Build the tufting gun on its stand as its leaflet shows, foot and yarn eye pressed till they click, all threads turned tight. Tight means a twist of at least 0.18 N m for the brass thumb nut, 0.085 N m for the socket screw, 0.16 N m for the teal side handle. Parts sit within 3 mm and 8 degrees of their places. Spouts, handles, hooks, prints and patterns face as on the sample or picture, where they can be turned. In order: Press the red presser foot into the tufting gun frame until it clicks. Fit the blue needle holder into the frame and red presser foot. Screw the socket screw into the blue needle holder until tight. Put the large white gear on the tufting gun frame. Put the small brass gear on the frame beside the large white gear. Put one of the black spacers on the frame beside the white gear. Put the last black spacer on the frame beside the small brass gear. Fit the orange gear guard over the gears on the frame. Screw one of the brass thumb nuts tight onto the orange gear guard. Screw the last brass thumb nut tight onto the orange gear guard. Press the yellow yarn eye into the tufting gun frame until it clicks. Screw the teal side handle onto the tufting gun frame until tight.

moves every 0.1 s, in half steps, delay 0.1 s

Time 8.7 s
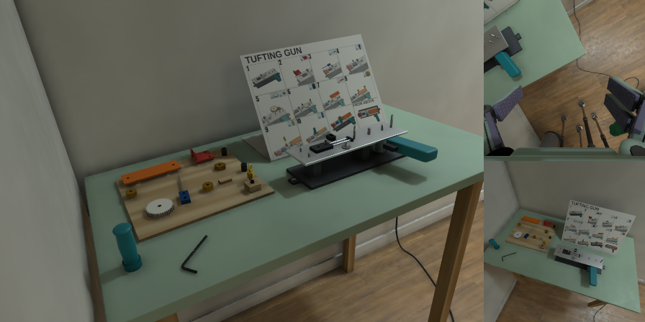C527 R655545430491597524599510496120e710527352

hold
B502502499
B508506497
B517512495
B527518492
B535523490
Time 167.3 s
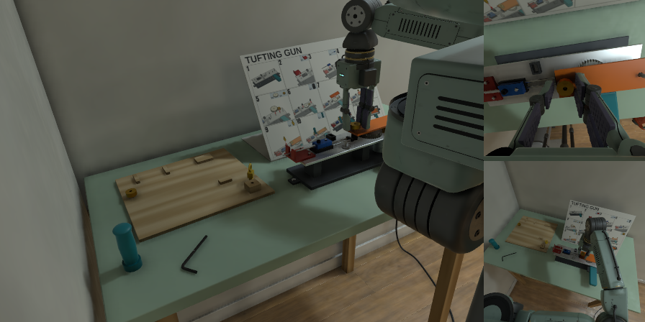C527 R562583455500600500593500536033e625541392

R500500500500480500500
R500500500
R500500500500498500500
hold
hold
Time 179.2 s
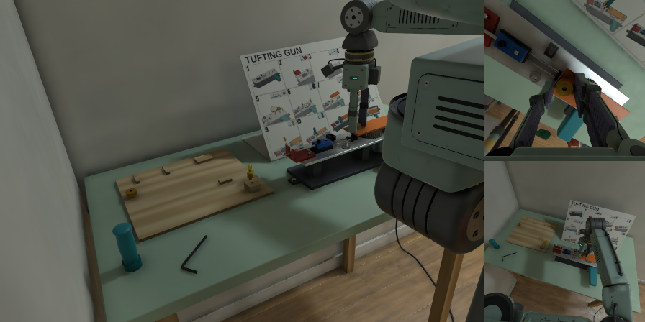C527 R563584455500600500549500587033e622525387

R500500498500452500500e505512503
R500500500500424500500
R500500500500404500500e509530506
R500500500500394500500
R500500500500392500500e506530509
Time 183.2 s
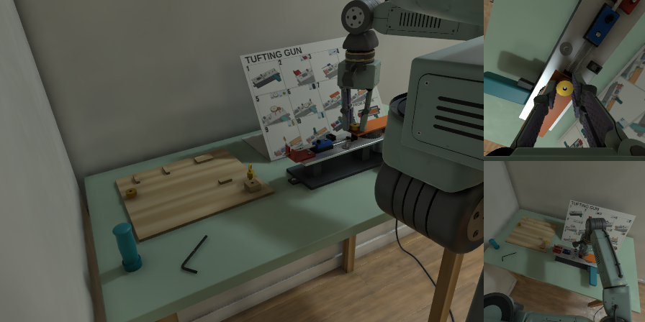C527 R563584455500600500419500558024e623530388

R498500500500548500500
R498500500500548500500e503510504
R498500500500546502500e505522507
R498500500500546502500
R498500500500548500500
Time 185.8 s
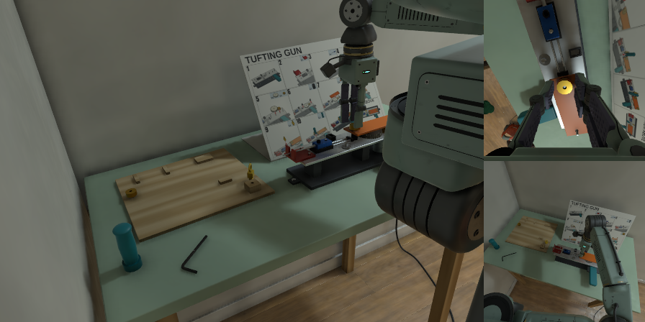C527 R561580454500600500478500598033e622527388

R414492487500468500500e464492539
R396494484500462500500e454494549
R387498481500458500500e445498556
R385498482500456500500e439498558
R387500483500458500500e435500556
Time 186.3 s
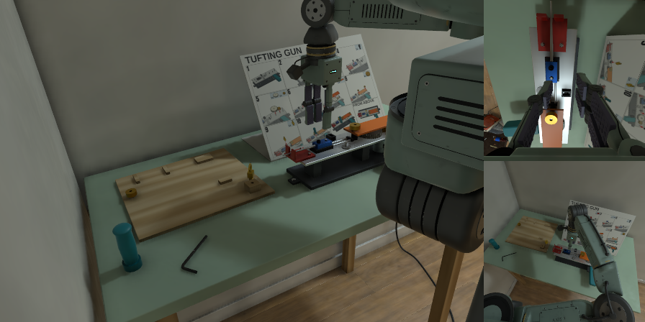C527 R537578451500600500450500587037e611525400

R385502482498458502500e429502555
R383504482498456502500
R383504482500456502500
R387504483502458500500
R387506481500456500500e410506540
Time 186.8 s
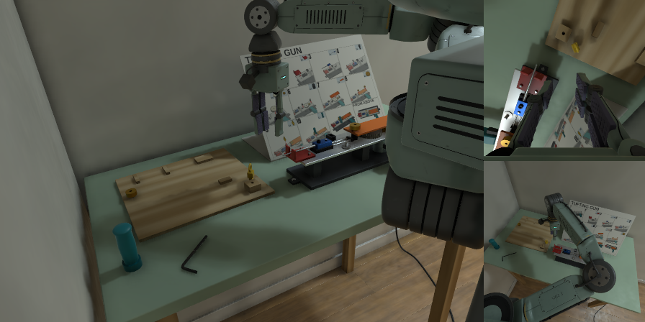C527 R507579446500600500421500561037e591526414

R387508481500456502500e407506535
R385510482500456502500e402510532
R387510483500458502500e401514526
R385514482500458502500e396518520
R385516482502458502500e395518513
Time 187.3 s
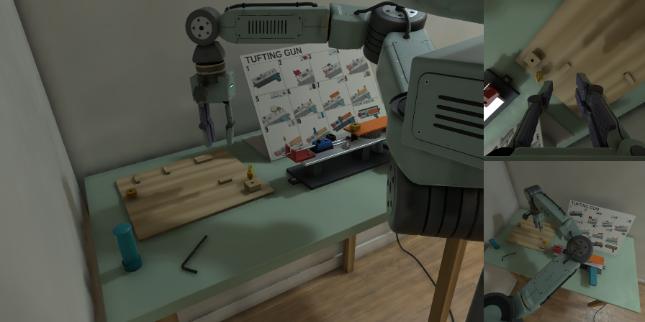C527 R477581441501600499403501525037e565529423

R387518483502458502500e394520507
R389520483500458502500e394522500
R387526483500458502500e391524493
R389532483502458502500e394528486
R396536484502460502500e399532481
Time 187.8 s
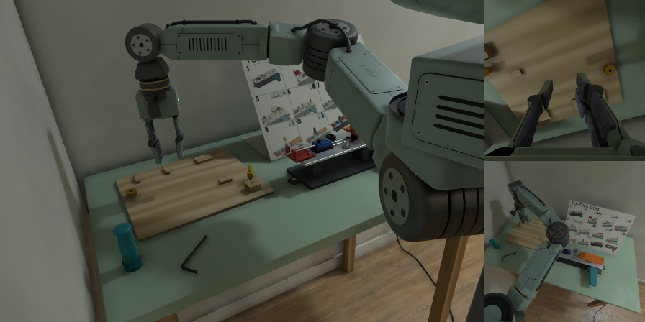C527 R447586436500600499401500486037e536534424

R406542486500464502500e409532478
R429544490500474502500
R450542495502482502500
R471534499502490502500
R488526500
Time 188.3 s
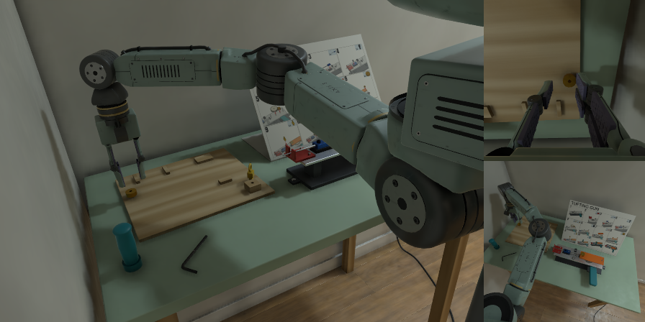C527 R425597432500600500409500459037e514542419

R496518503500498500500
R500512502
R500506500
R500502500
hold
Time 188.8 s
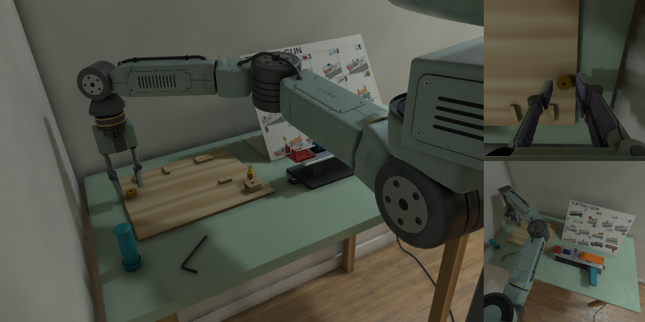C527 R423601432500600500410500457037e512545418

hold
R500510500
R502518502
R502522502
R500518502
R500510500
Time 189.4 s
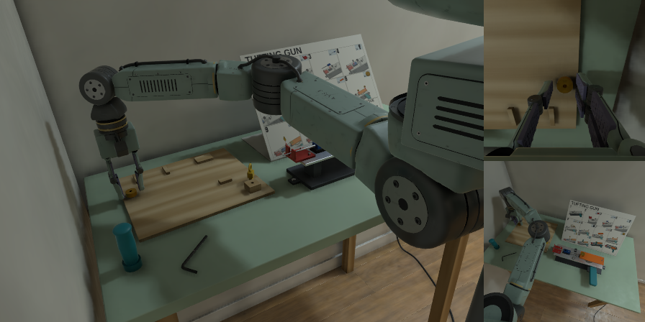C527 R424604432500600500410500457037e513546419

hold
hold
R500500500500500500463
hold
hold
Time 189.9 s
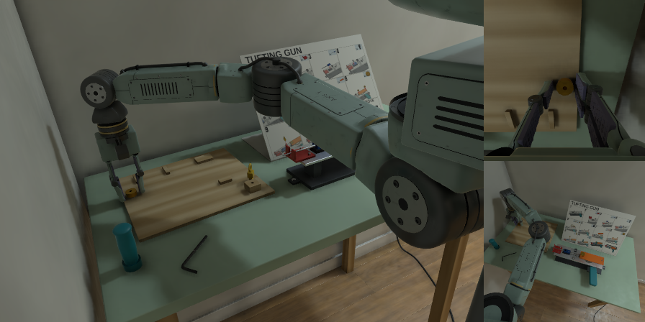C527 R423605432500600500410500457034e513547419

hold
hold
hold
hold
hold
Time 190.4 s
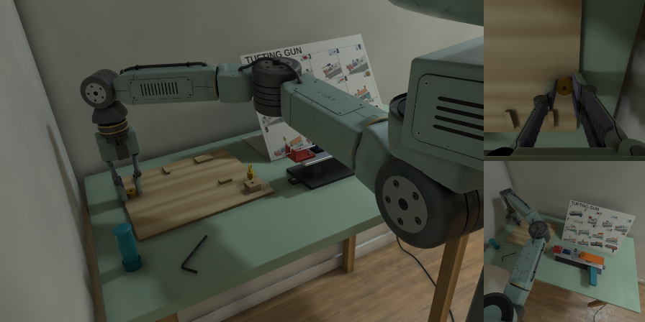C527 R423605432500600500410500457024e513547419

hold
hold
R502480500
R509460503500496500500e510472498
R534438508500488500500
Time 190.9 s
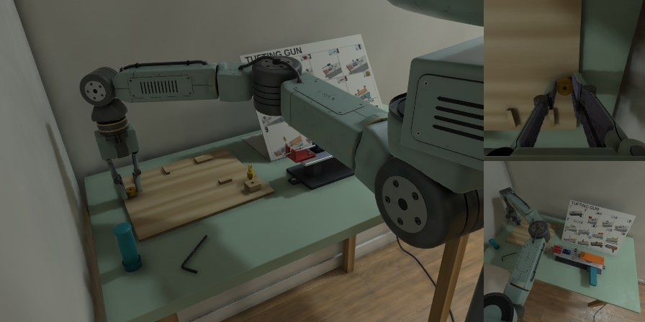C527 R424603432500600500410500456024e513547419

R563432513500478500500
R588436517498470500500
R601446521498464500500e598472525
R610456523500460498500e603474520
R612464523500460498500e600482515
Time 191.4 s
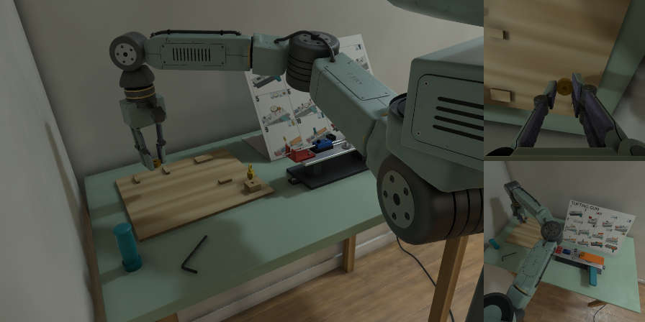C527 R443587436499600500423500436024e530538424

R614472524500458498500e606494512
R616476524498458498500e605498506
R616478524498458498500e603496498
R618480526500458498500
R616482526500458498500
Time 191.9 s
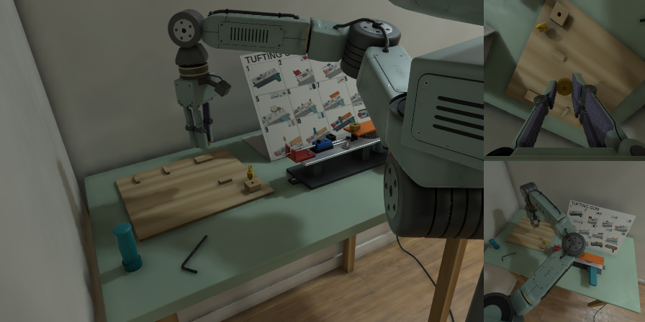C527 R473580443499600500452500412024e558535426

R614486524500458498500e595508483
R618486526500458498500e597500475
R618486526500458498500e597484463
R616490524498458498500e592488459
R616492524500458498500e585506463
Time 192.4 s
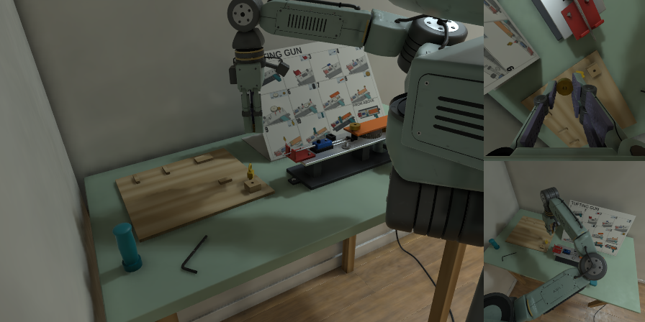C527 R504576450500600501489501401024e585535420

R614492524500458500500e579496455
R616494524500458500500e578490448
R618494524500458498500e570496449
R616496524500458498500e562492448
R618498526500458498500e558494447
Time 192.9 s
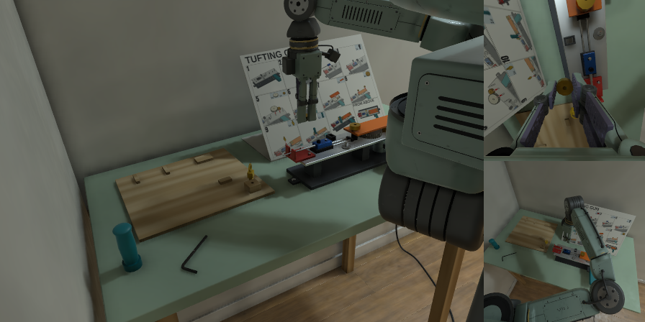C527 R534575456500600501526501404024e606535408

R616498524500458500500e553510454
R612500525500458500500e547508455
R616502524500458498500e540494452
R614504523502458498500e535498457
R612506523502458500500e532512464
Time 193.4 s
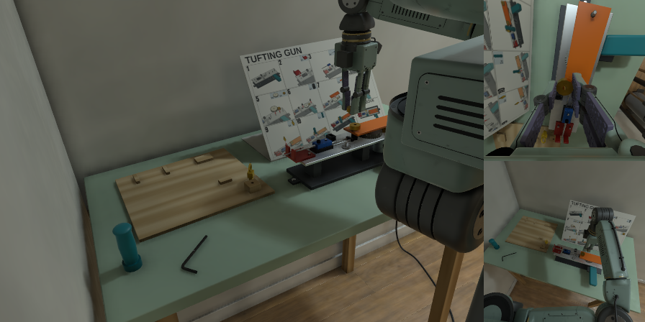C527 R565575463500600500560500420024e620535396

R602510523500462500500e526518473
R584512518500470498500e519516480
R559510512502478498500e511498484
R540508509502484498500e505482483
R525508506500490500500e502486489
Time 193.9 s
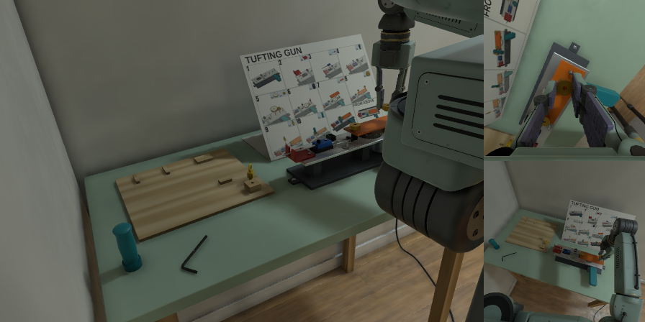C527 R587577468500600501580501440024e626537389

R515508503500494500500
R509508503
hold
R500504500
hold
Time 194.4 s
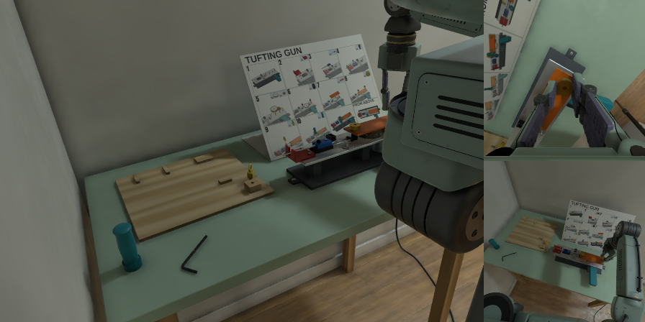C527 R590579468500600501582500443024e626536387

R500500500
hold
hold
R500504500
R500506500
R500508500
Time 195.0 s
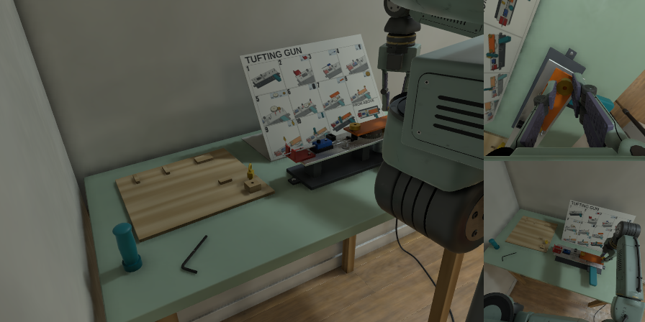C527 R590580468500600501582500443024e627537387

R500508500
R500510500
R500510500
R500510500
R500508500
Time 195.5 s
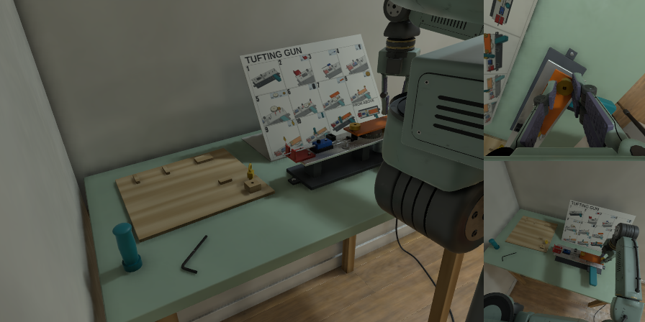C527 R590582468500600501582500443024e627538387

hold
hold
R500504500500522500500
R500504500500550500500e498488498
R500504500500578500500
R500504500500600500500e495480497
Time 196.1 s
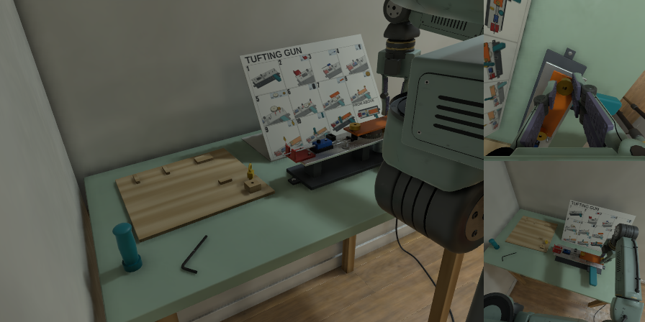C527 R590583468500600501572500430024e627537387

R500504500498612500500
R500504500500612500500e495478495
R500504500500612500500
R500504500500614502500e495474493
R500504500500612502500
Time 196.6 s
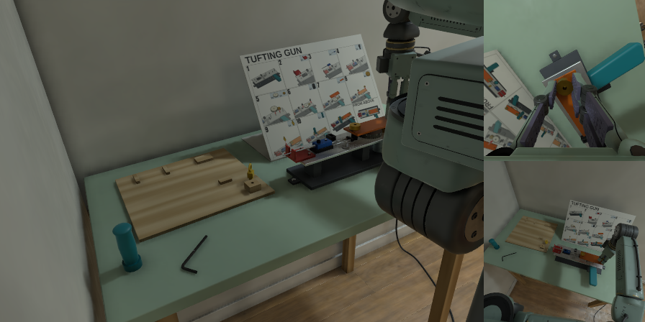C527 R590583468500600500484500401024e626532386

R500504500500614500500
R500504500500614500500e500500500
R500502500500612502500
R498502500500614502500e502504500
R498502500500614500500
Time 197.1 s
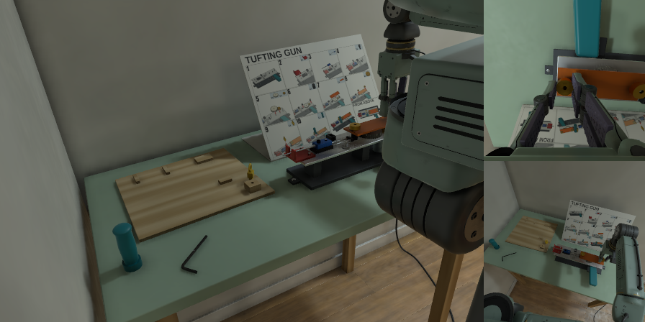C527 R591583468500600500408500461024e625529385

R498502500500612502500
R498502500500612502500e502504500
R498500500500610500500
R498500500500614502500
R498500500500612502500e502504500
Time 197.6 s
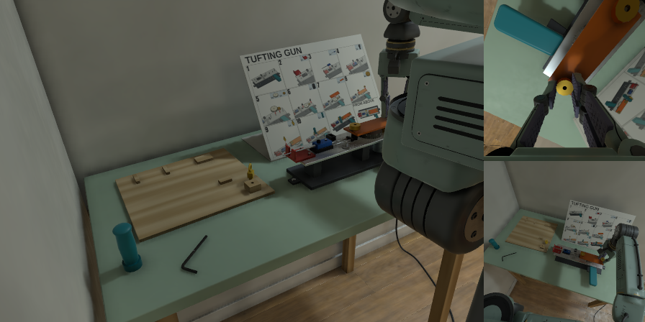C527 R591583468500600500418500558024e625529385

R498500500500612500500e503510504
R498500500500612500500
R498500500502612500500e502506502
R498500500502612500500
R498500502500610502500
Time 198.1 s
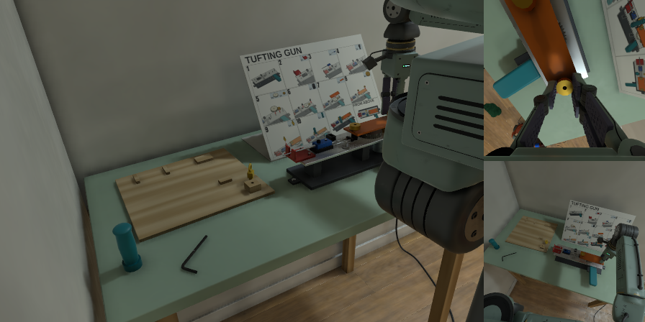C527 R590583468500600500505500600024e625529385

R498500502500588502500
R498500502502564500510e495482495
R498500502502540500509
R500500500500520500500
hold
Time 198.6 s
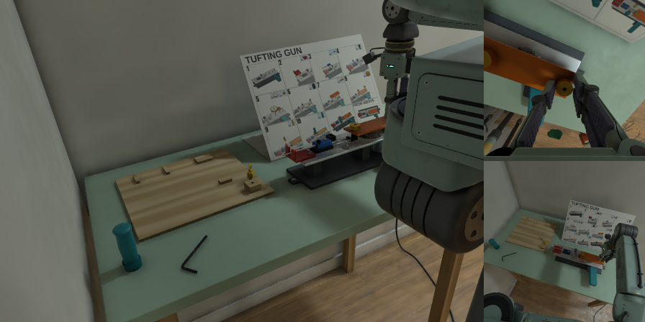C527 R590583469500600500569499572032e624526385

R500500500500502500500
hold
hold
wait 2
R502500500500476500500
R502500500500450500500
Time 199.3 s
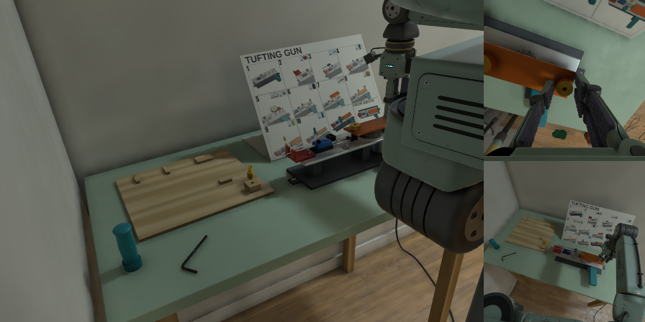C527 R590583468500600500572500570033e624526385

R500502498500422500500e507518503
R500502500500400500500
R500500500500390500500e505524507
R500500500500386500500
R500500500500388500500e505522505
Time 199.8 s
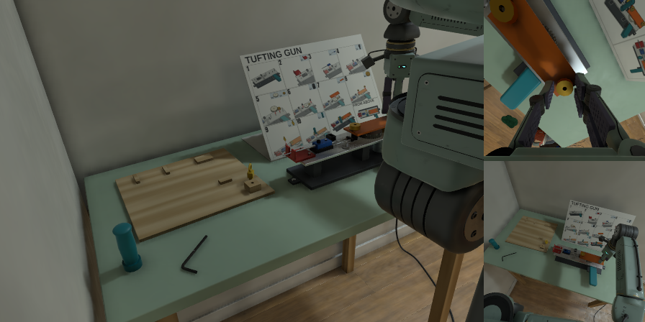C527 R590583468500600500507500600033e626532385

R500500500500390500500
R500500500500388500500e503518506
R500500500500388498500
R500500500500386498500e501516506
R500502500500386500500
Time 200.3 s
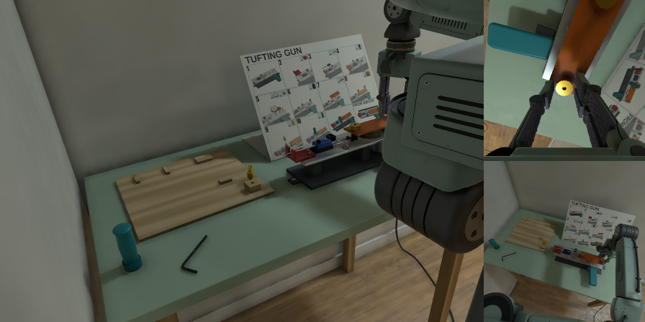C527 R590583468500600500419500559033e627537387

R500500502500386500500e501518506
R500500500500388500500
R500500500500388500500e498494500
R500502500500388500500e497482496
R500500500500388498500
